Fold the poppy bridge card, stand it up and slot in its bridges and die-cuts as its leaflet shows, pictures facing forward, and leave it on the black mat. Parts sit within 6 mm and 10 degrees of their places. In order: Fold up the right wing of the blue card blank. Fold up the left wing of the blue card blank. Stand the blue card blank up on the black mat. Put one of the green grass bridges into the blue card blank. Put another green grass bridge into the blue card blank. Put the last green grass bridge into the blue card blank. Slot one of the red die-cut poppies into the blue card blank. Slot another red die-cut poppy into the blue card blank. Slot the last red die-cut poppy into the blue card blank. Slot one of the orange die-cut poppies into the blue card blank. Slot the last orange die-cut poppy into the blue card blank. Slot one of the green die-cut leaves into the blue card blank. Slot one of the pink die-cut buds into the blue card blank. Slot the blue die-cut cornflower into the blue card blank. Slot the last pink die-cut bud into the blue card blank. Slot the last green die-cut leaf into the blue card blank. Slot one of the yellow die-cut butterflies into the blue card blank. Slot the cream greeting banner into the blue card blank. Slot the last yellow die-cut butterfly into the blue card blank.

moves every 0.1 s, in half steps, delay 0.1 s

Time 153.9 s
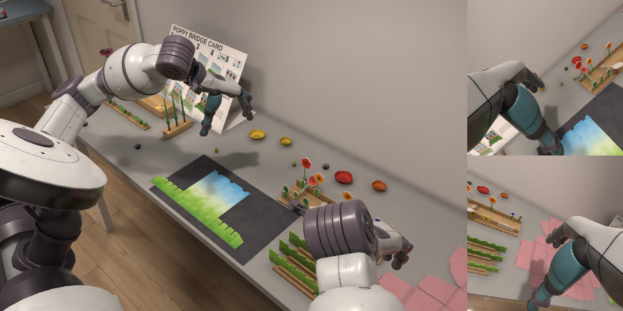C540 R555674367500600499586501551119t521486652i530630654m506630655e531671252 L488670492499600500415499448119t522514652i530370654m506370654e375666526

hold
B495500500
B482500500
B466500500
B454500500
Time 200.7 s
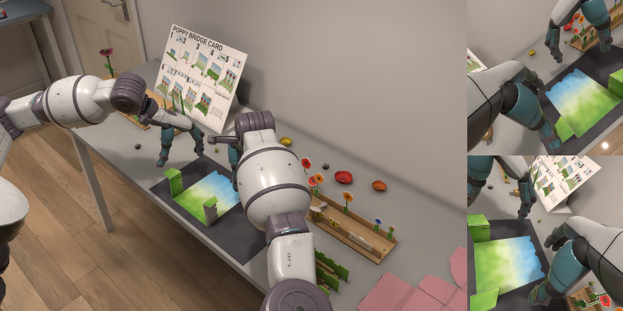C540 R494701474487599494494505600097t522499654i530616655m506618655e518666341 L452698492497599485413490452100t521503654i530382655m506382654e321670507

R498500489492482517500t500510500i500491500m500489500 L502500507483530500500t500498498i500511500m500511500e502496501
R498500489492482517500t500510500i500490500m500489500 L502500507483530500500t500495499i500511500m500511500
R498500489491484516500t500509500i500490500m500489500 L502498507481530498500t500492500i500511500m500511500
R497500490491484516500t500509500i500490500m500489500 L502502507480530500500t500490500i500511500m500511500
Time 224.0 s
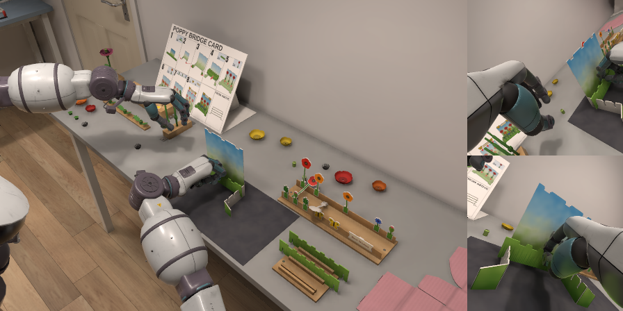C540 R478722485547580537571441539000t527573642i530587656m508554593e482730356 L446694528537593507409537484026t522466653i530419655m505419654e292648496

R500512500
hold
hold
hold
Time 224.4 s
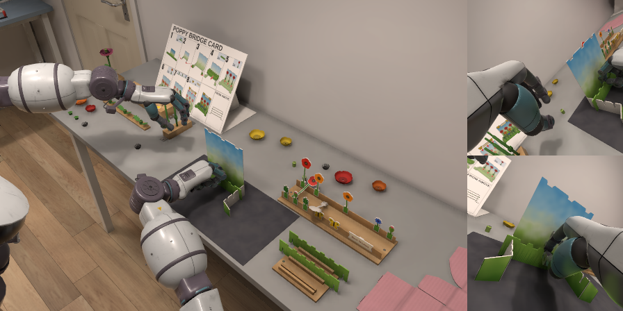C540 R478725485547580537570441539000t527574641i530587656m508554593e481731355 L446693528537593507409537484026t522466653i530419655m505419654e292648496

Rt499492504i500503500
hold
Rt499492504
Rt498492504i500502500
Rt499495503i500502500
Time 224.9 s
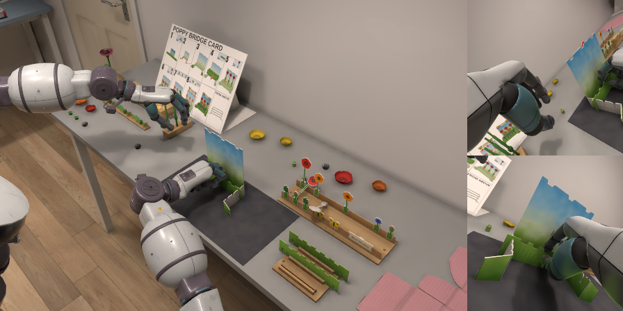C540 R478725485547580537571441539000t526567645i530590656m508554593e481731355 L446694528537593507409537484026t522466653i530419655m505419654e292648496

Rt499497502
Rt499498501i499502499
Rt499498501
hold
hold
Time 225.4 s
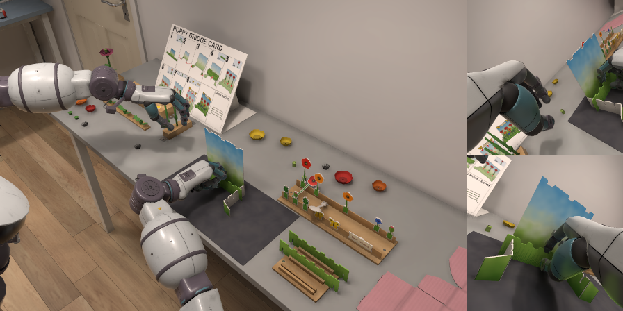C540 R478725485547580537571441539000t524560648i529593655m508554593e481731355 L446694528537593507409537484026t522466653i530419655m505419654e292648496

R497492498e505492504
R495484496
R497474498
R496464495
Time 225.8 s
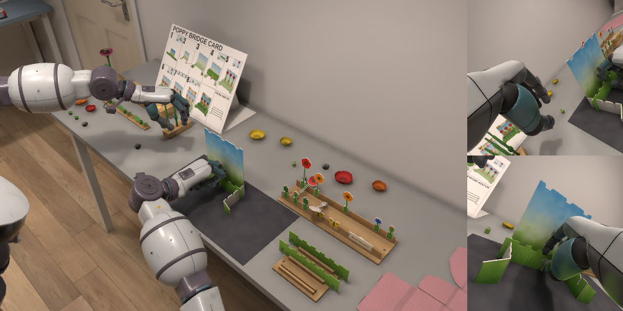C540 R478723485547580537571441539000t524560649i529593655m508554593e482730355 L446694528537593507409537484026t522466653i530419655m505419654e292648496

R490456467497500500500e512488497
R488456436e522492477
R519470419496498502500e537500448
R555490417495498504500e546502422
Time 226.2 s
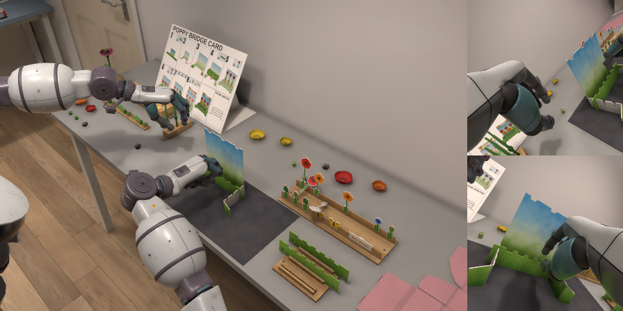C540 R476714475547581536570441540000t524560649i529593655m508554593e485728354 L446694528537593507409537484026t522466653i530419655m505419654e292648496

R575500417494498505500e549500409
R575500417492498504500e547496405
R574500415493498502500e542494401
R574498415495498504500e539492399
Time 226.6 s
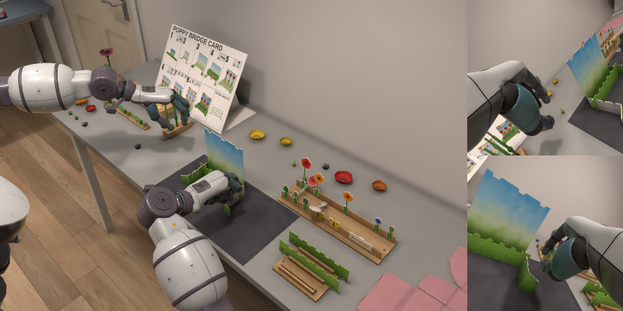C540 R491713457544584533571445544000t524560649i529593655m508554593e495728335 L446694528537593507409537484026t522466653i530419655m505419654e292648496

R574500415494498505500e534488398
R573500417493498502500e530484397
R573500417493498502500e527480395
R573500417495498504500e523478392
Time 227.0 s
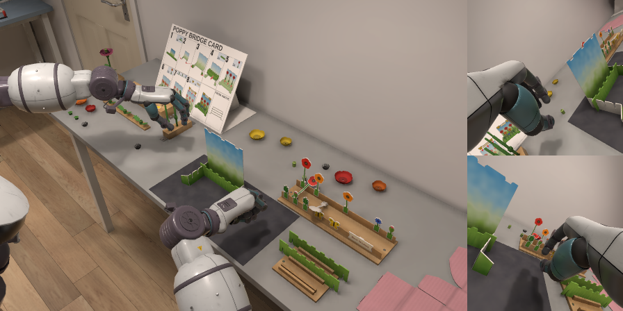C540 R507713438541586530571449548000t524560649i529593655m508554593e502726312 L446693528537593507409537484026t522466653i530419655m505419654e292648496

R573498417495498504500e519474392
R573500417494498505500e513468392
R574502415495498504500e507466390
R571506419495498504500e503466392
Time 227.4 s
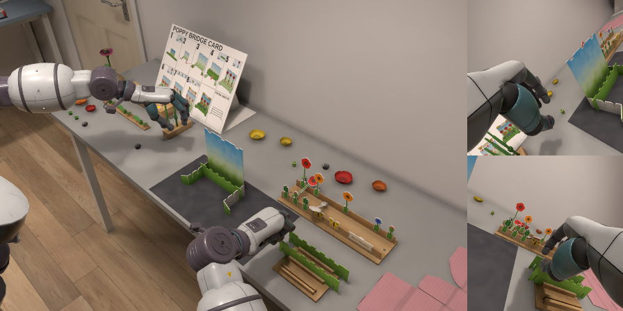C540 R522713419538588527572453551000t524560649i529593655m508554593e506720288 L446693528537593507409538484026t522466653i530419655m505419654e292648496

R563512427496498502500
R552514441
R528512466
hold
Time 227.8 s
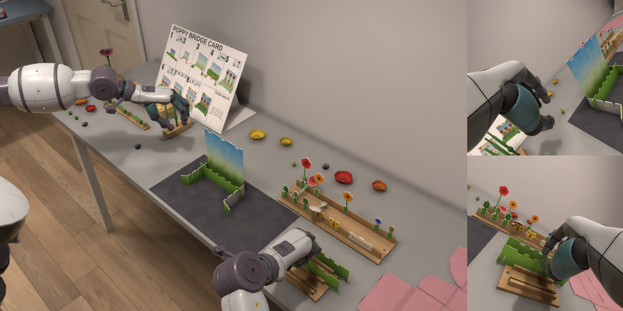C540 R535716404537589526572455553000t524560649i529593655m508554593e505714268 L446693528537593507409537484026t522466653i530419655m505419654e292648496

hold
hold
R502518501
R502536501502502501500
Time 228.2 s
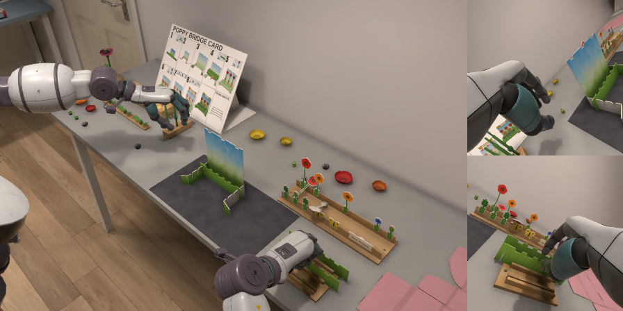C540 R535717404537589526572455553000t524560649i529593655m508554593e504714266 L446694528537593507409537484026t522466653i530419655m505419654e292648496

R499544502e489516492
R500536500e492510491
R500522500e494506495
R500508500
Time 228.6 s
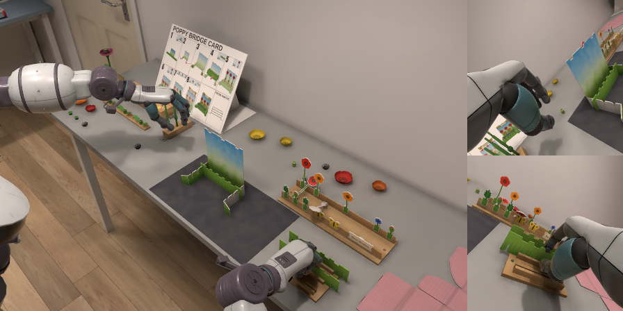C540 R535725404536589526573455552000t524560649i529593655m508554593e502717265 L446694528537593507409537484026t522466653i530419655m505419654e292648496

hold
hold
Rt502508496i501497500
Ri501498500
Rt502508496
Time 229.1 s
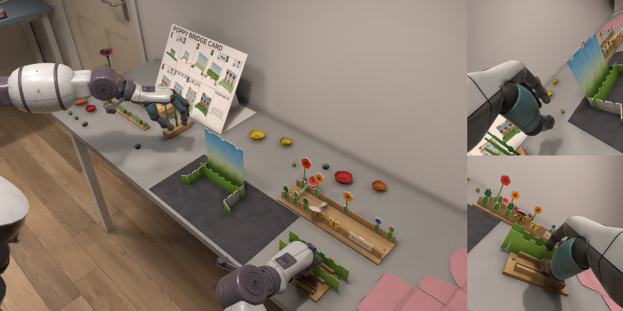C540 R535725404536589526573455552000t524563647i530592655m508554593e502717264 L446694528537593507409537484026t522466653i530419655m505419654e292648496

Rt502508496i500498501
hold
Rt502507496
Rt503506497i500496500
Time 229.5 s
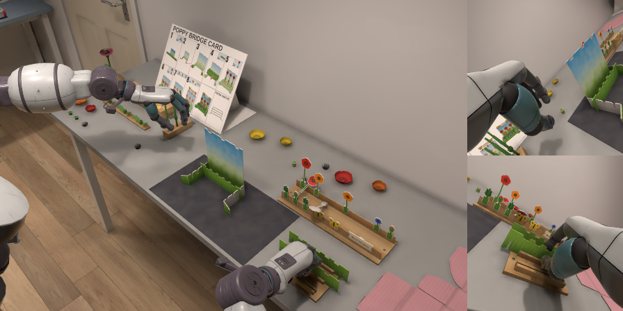C540 R535725404536590526573455552000t525567645i530590656m508554593e502717264 L446693528537593507409537484026t522466653i530419655m505419654e292648496

Rt503506497
Ri500496500
R500500503501500498500i500496499
Ri500496499
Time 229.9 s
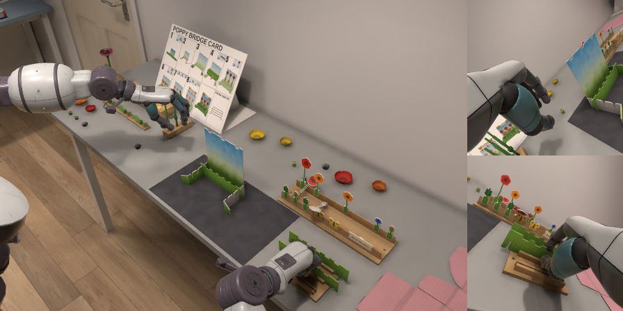C540 R535725404536589526573455552000t526567645i530586656m508554593e502717264 L446693528537593507409537484026t522466653i530419655m505419654e292648496

Ri500495499
R502496501
R500482500
R494464501i499495499
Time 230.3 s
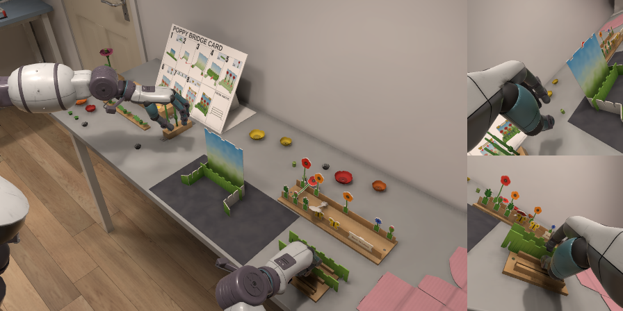C540 R535724404537589526572455552000t527568645i530584655m508554593e502717264 L446694528537593507409537484026t522466653i530419655m505419654e292648496

R476446502t501504497
R458438509497500500500e520484533
R445456536t500504497e521498566
R436484565e513520592
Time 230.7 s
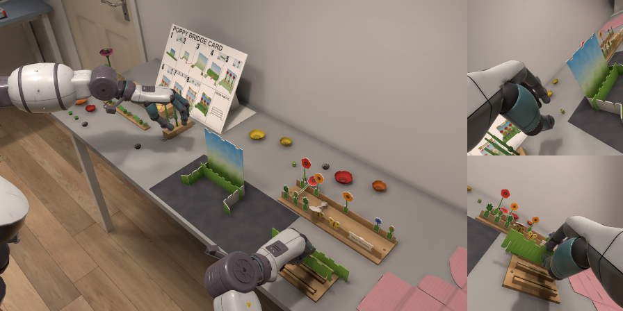C540 R527712407537589526572455552000t527569644i529584655m508554593e505715272 L446693528537593507409537484026t522466653i530419655m505419654e292648496

R434500578500500500500i501495499e505530606
R435498579t500504498e501526608
R434496578e498520609
R432496577e494516608
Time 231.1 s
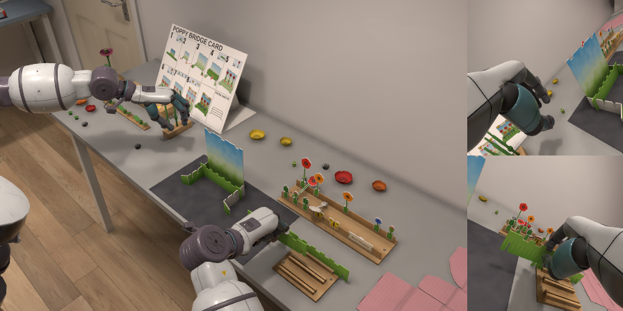C540 R515712422537589526572455552000t526570643i530584655m508554593e506720289 L446694528536593507409537484026t522466653i530419655m505419654e292648496

R432498577e488514606
R434498578e483512605
R434498578e480508603
R434496578e477504600
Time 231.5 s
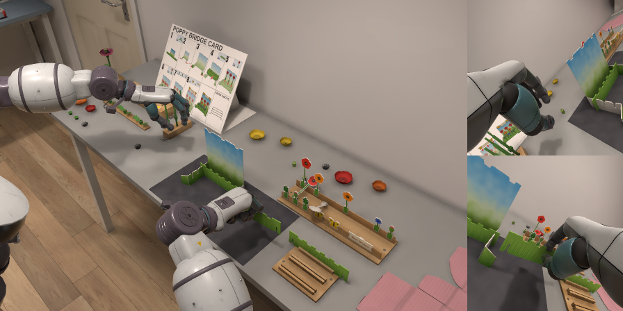C540 R498711442537589526572455552000t526570643i531584655m508554593e503723319 L446694528536593507409537484026t522466653i530419655m505419654e292648496

R432496577500498500500e474502598
R432498577e469500594
R435498576e466498592
R435498576e463494590
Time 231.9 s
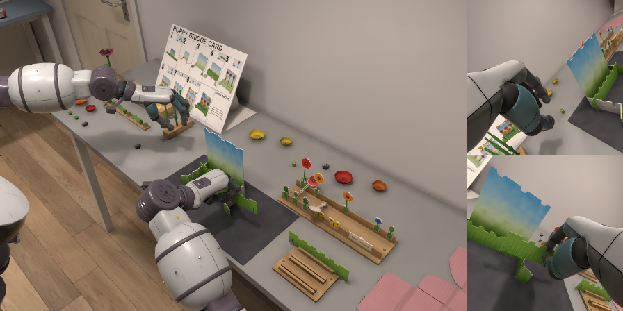C540 R486711457537589526572455553000t526570643i531584655m508554593e498723335 L446693528536593507409537484026t522466653i530419655m505419654e292648496

R441502581e461494586
R452506584e462492577
R475512576e469492557
R497518563e480494537
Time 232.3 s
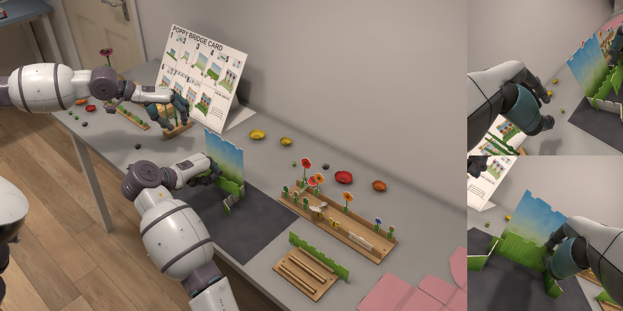C540 R474712475537589526572455553000t526570643i531584655m508554593e490722354 L446694528536593507409537484026t522466653i530419655m505419654e292648496

R505514536
hold
hold
hold
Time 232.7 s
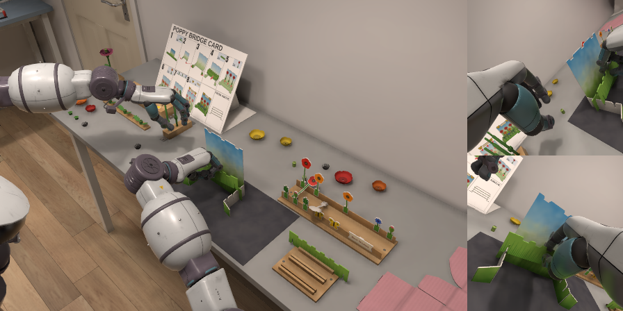C540 R475714481537589526572455553000t526570643i531584655m508554593e487721360 L446694528537593507409537484026t522466653i530419655m505419654e292648496

R498502499502512504500
R497506500502522507500e488490526
R496510502502516504500e501480518
R500514500e510482503
